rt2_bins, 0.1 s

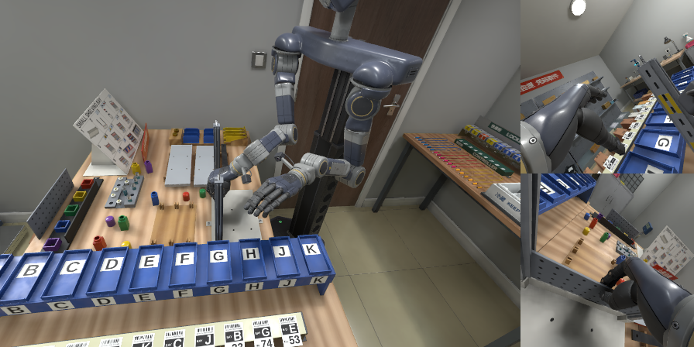R 526 39 949, 7 -4 -100, 85 -53 8, 0, tips 15 38 124, 26 51 126, 8 54 125, -9 41 58, -20 36 58. L 533 297 1116, 72 15 -68, -65 -18 -74, 96, tips 15 12 123, 21 -106 124, 4 -106 125, -13 -107 122, -28 -104 102. Base. Camera 834 667 1610, -49 -62 -61, -83 56 10

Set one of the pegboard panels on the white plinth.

0 128 128 128 128 128 128 246 128 128 128 128 129 128 128 130 128 128 128 128 128 128 127 128 128 128 128 128 128 0 128 128 128 128 128 128 128 128 128 128 128 128 128 128 128 128 128 128
